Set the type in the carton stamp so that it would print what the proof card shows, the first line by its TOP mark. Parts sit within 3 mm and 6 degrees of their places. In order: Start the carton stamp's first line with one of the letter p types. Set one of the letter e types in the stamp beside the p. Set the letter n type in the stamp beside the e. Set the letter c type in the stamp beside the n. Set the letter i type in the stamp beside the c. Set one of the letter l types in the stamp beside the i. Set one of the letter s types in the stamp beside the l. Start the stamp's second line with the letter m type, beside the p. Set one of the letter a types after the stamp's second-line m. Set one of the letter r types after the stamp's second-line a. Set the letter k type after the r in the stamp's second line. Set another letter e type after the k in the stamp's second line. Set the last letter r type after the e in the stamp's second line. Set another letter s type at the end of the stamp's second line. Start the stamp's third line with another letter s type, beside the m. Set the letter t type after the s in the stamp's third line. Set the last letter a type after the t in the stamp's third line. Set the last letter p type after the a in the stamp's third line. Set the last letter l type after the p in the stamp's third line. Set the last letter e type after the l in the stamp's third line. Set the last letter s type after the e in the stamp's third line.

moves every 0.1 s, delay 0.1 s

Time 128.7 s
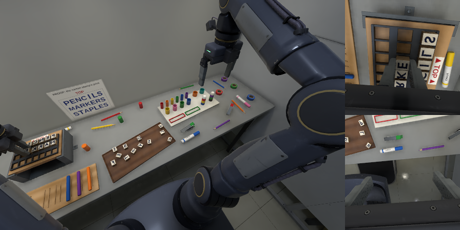C549 R540571351500600500589500546110e561535279 L339637310500600500453500588023e400557265

L501511499
L501508499
L501505499
L501501499
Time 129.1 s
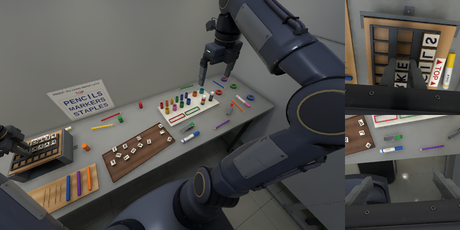C549 R540571352500600500589500546110e561535280 L339638310500600500453499588023e400557266

hold
L501500499
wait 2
L501500499500501500510
L501500499500501500508
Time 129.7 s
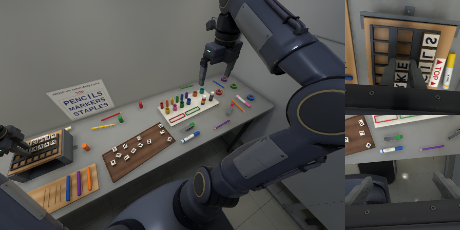C549 R540571351500600500589500546110e561535280 L339638310500600500453500588023e400557266

hold
hold
hold
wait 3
L500493499
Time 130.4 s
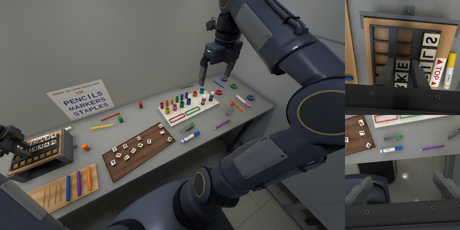C549 R540571351500600500589500546110e561535279 L340638310500600500454500589031e400557265

L503486500
L519484503500501500500
L536485506500502500500
L550489508500504500500
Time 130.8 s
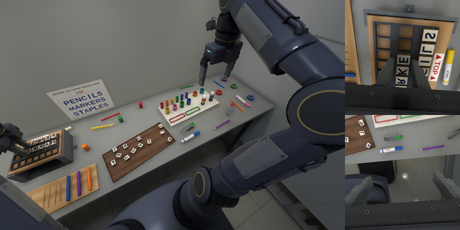C549 R540571351500600500589500546110e562535279 L345633311500600500455500589031e406552263

L556494508500505500500
L561497510500507500500
L560498509500508500500
L559499509500509499500
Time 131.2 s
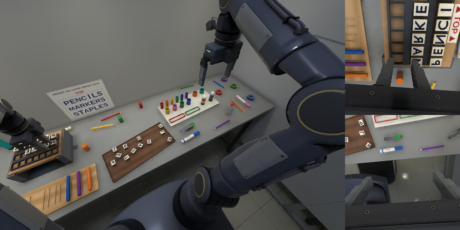C549 R540571351500600500589500546110e561535280 L369631315499600500463500593031e417543258

L560500510500509499500
L558501510500509500500
L559501509500510500500
L559502509500510500500
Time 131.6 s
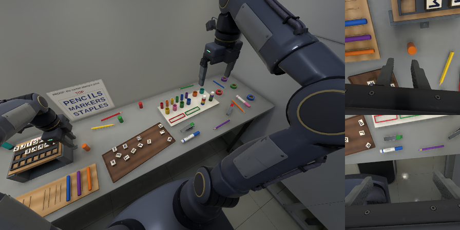C549 R540571351500600500589500546110e561535280 L394631320499600500476500597031e425539255

L558503509500509499500
L558503509500510499500e521498505
L559504509500510500500
L560504509500510500500
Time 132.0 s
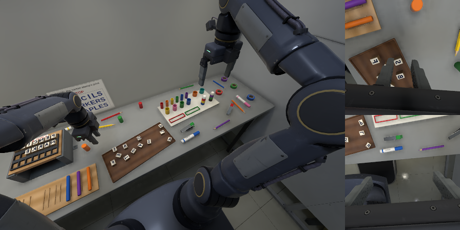C549 R540571351500600500589500546110e561535280 L420632324500600500491500600031e435537256

L558505509500510499500
L558506509500510499500
L558506509500509500500
L558507509501509500500
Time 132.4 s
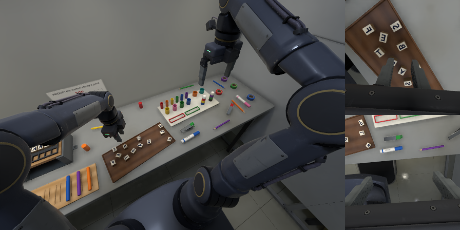C549 R540571351500600500589500546110e561535280 L445635329500600500505500600031e444539261

L559509509501510499500
L558510509500510499500
L557511509500509500500
L557514509500507500500
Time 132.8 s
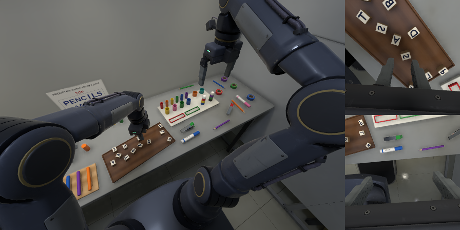C549 R540571351500600500589500546110e561535280 L471639333500600500520500598031e456543268

L554517508500506499500
L546519507501505499500
L537520505501503500500
L523518503501502500500
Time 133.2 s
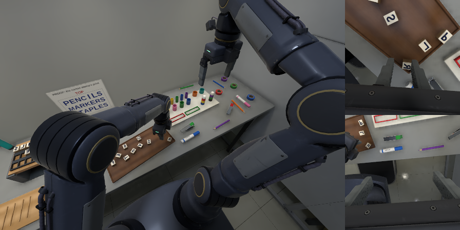C549 R540571351500600500589500546110e561535279 L492647337500600500528500596031e468550274

L510514501
L502507499
L500502499500500499500
hold
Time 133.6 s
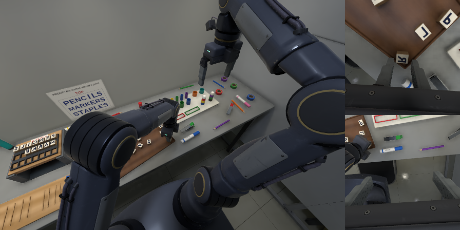C549 R540571351500600500589500546110e561535279 L497652337500600500529500596031e470552276

L499499499
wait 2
L499499499
L498499499
hold
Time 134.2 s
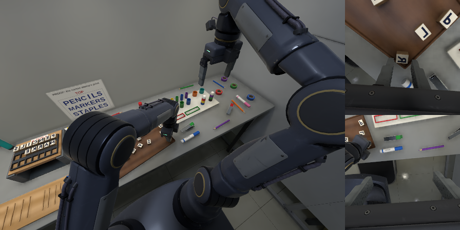C549 R540571351500600500589500546110e561535280 L497652338500600500529500596031e469552276

hold
hold
L500507498500501500500
L500514498
L499515498
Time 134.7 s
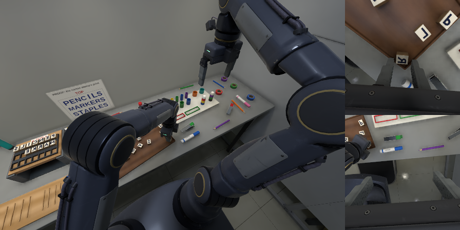C549 R540571351500600500589500546110e561535280 L497654337500600500530500595031e470553277

L500510499
hold
L500501499
hold
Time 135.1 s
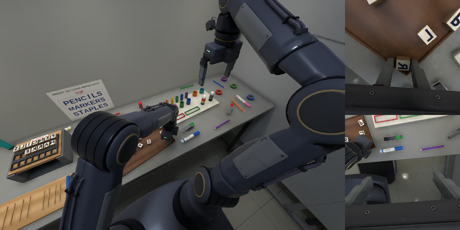C549 R540571351500600500589500546110e561535280 L497658337500600500530500595031e470554278

hold
L499499499500500500469
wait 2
L500499499
hold
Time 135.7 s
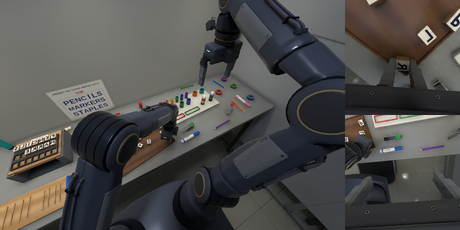C549 R540571351500600500589500546110e561535279 L496658337500600500530500595023e470554278

hold
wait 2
L500492499
L498484499
L489473497
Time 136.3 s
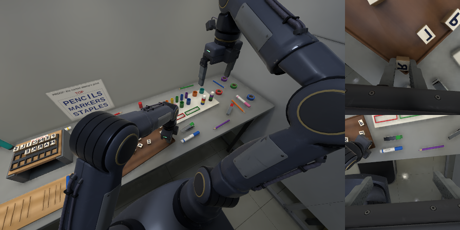C549 R540571351500600500589500546110e561535279 L496655337500600500530500595023e470553277

L478466495
L462468492500499500500
L448474489500497500500
L440480488500495500500
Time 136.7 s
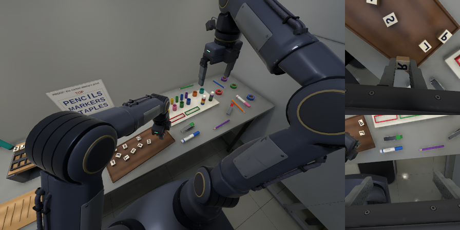C549 R540571351500600500589500546110e561535280 L481642335500600501528499596023e459545270

L440484487499494501500
L440487488499492501500
L438488488500491500500
L438489488500490500500
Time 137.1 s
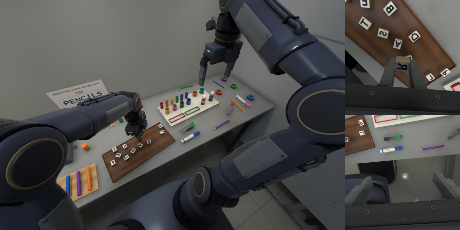C549 R540571351500600500589500546110e561535280 L455636330500600500517500599023e446539262

L439490487500490501500
L439491487500490501500
L437491488500489500500
L437492488500489500500
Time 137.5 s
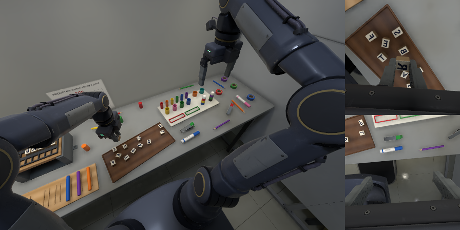C549 R540571351500600500589500546110e561535280 L428633325500600500501500600023e435537256

L439493488500489501500
L438494487500489501500
L439494488500490500500
L438495488500489500500
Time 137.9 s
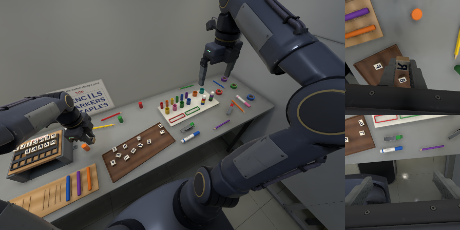C549 R540571351500600500589500546110e561535280 L402630320500600500485500599023e427538253

L438496488500489500500
L438496488500489501500
L439496488500490501500
L438497488500490500500
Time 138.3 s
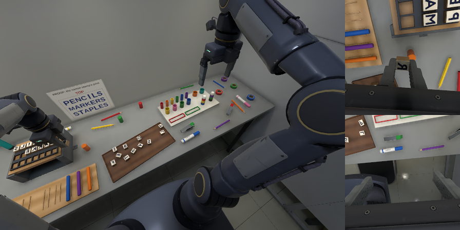C549 R540571351500600500589500546110e561535280 L375628315500600500469500595023e418541256

L439498488500490500500
L438500487500491501500
L440501488501493501500
L447502489501494500500
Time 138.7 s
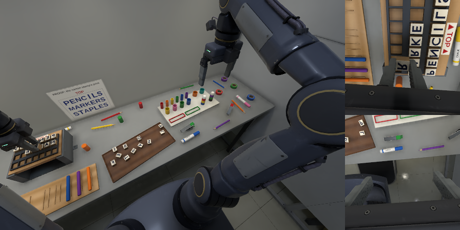C549 R540571351500600500589500546110e561535279 L349628310500600500457500590023e407550261

L455503491500496500500
L470505494500498501500
L484506496500499501500
L493503498
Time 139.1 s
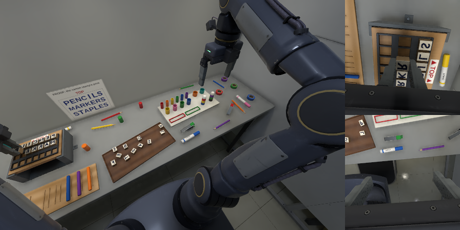C549 R540571351500600500589500546110e562535279 L335631307500600500453500588023e399557264

hold
hold
hold
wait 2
L502499500
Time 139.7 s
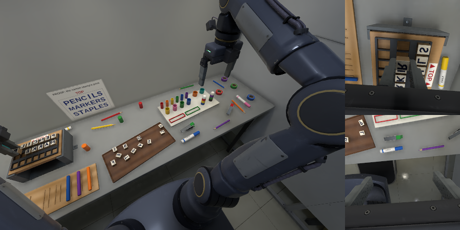C549 R540571351500600500589500546110e562535279 L334631307500600500453500588023e398558264

hold
hold
hold
L500507498
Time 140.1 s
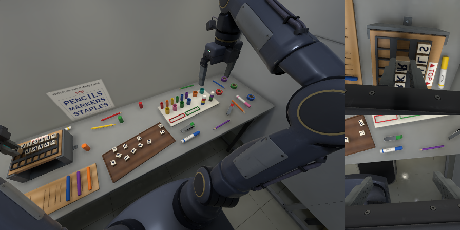C549 R540571351500600500589500546110e562535279 L334631307500600500453500588023e398558265

L500514498
L500515499
L500511499
L501511499
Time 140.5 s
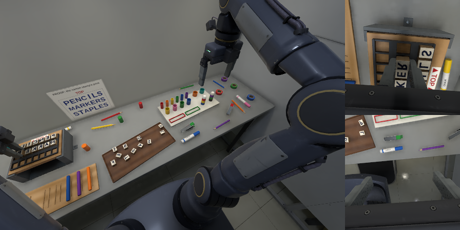C549 R540571351500600500589500546110e562535279 L334637307500600500453500588023e398559265

L501512499
L501511499
hold
L501505499
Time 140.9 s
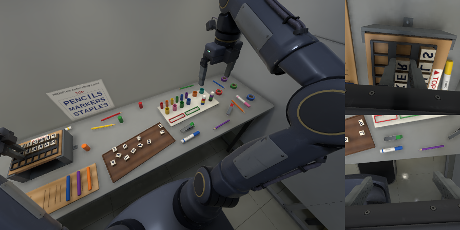C549 R540571352500600500589500546110e561535280 L334638307500600500453500588023e397559266

L501501499
hold
L501500499
hold
hold
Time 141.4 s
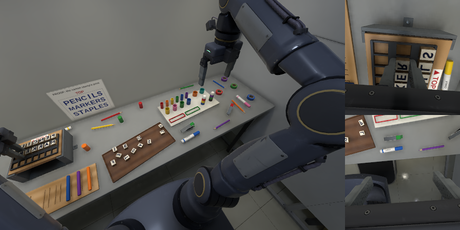C549 R540571351500600500589500546110e561535280 L334638307500600500453500588023e397559265

L501500499500500500510
L501500499500500500508
hold
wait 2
L500499499
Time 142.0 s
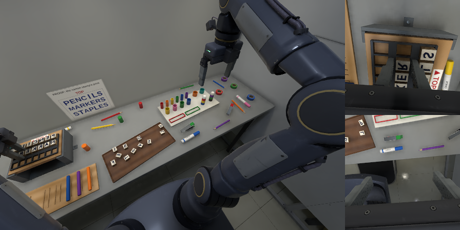C549 R540571351500600500589500546110e562535279 L334638307500600500453500588031e398559265

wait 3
L500493499
L503486500
L518483501500502500500
L535484503500505500500
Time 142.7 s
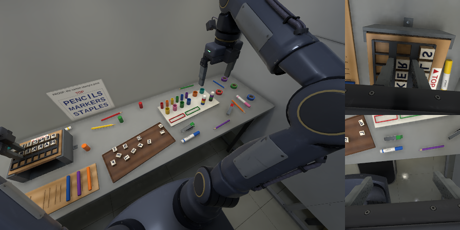C549 R540571351500600500589500546110e562535279 L335635307500600500454500589031e400556264

L549488505500508500500
L556493506500510500500
L559497506500512500500
L559499506500513500500
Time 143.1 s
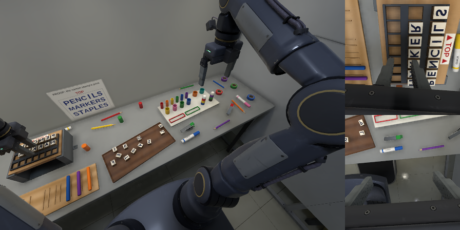C549 R540571351500600500589500546110e561535280 L356631310500600500465500594031e412545258

L560501506500514499500
L560502506500515499500
L558503505500515500500
L559504506500515500500
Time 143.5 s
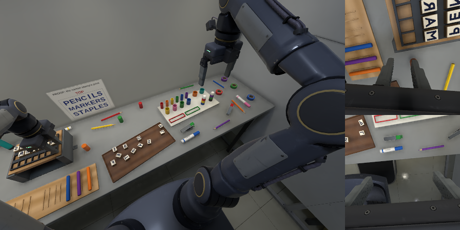C549 R540571351500600500589500546110e561535280 L382631313500600500486499599031e420539251

L559506506500514500500
L558507506500514499500
L558508506500514499500
L558509505500515500500
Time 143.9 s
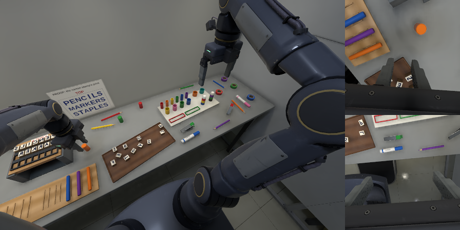C549 R540571351500600500589500546110e561535280 L407634316500600500508500600031e426537250

L558511505500515500500
L558513506500514500500
L557516506500513499500
L555519505500512499500
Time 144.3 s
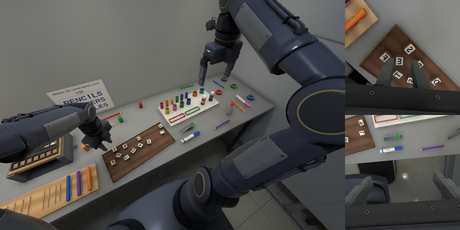C549 R540571351500600500589500546110e561535280 L432640319499600500529500596031e434537255

L545522504500509500500
L534524503500506500500
L520520501500504499500
L509514500
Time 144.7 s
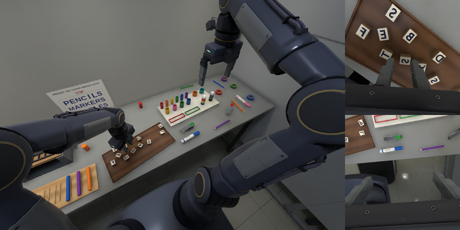C549 R540571351500600500589500546110e561535280 L449649320499600500540501592031e441540263

L502507499
hold
hold
hold
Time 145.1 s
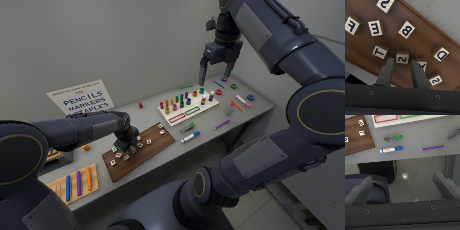C549 R540571351500600500589500546110e561535280 L451652321500600500541500591031e441540264

hold
L499500499
L498500499
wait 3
L500507499501501500500
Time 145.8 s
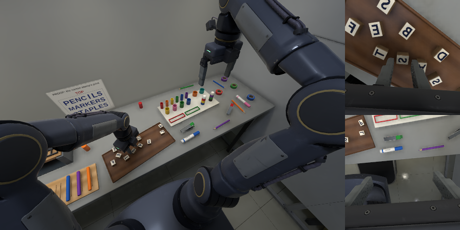C549 R540571351500600500589500546110e561535280 L450652321500600500541500591031e441540264

L500514499
L500514498
L500510498
hold
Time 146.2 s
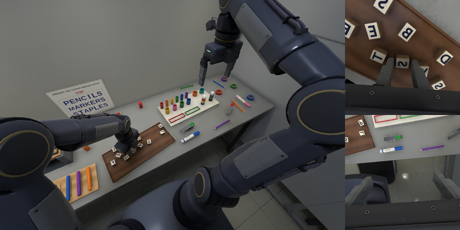C549 R540571351500600500589500546110e561535280 L450657320500600500542500591031e441542267

hold
hold
L500499499500500500469
hold
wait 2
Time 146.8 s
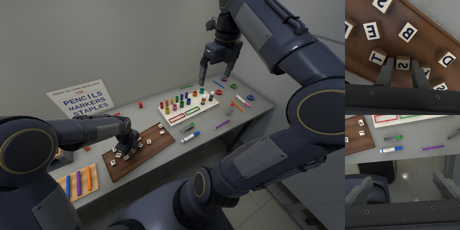C549 R540571351500600500589500546110e561535280 L450658320500600500542500591030e442542267

hold
hold
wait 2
L499493499
L498484499
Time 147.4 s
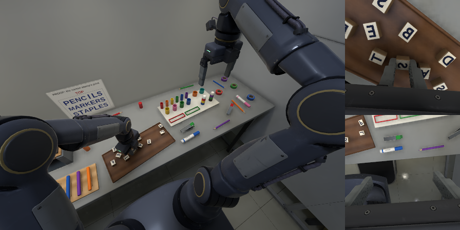C549 R540571351500600500589500546110e561535280 L450658320500600500542500591023e441542267

L492471498
L482463497500499500500
L465463494500497500500
L450468492500494500500
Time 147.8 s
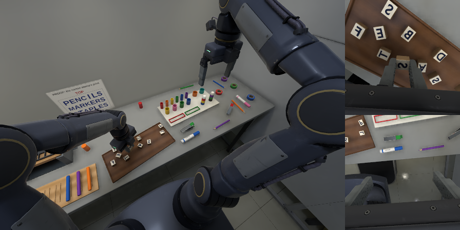C549 R540571351500600500589500546110e561535280 L445645320500600501541499591023e436537257

L442475491500491500500
L440480491499489500500
L440484491499486501500
L439486491500485501500
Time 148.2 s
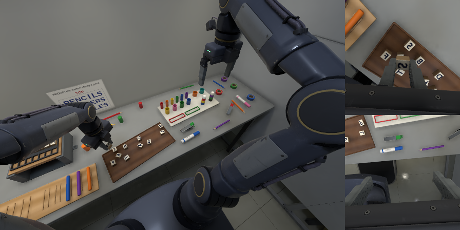C549 R540571351500600500589500546110e561535280 L421635317501600500528500596023e427536249

L437488491500484500500
L439490491500484500500
L438491491500484501500
L439492491500484501500
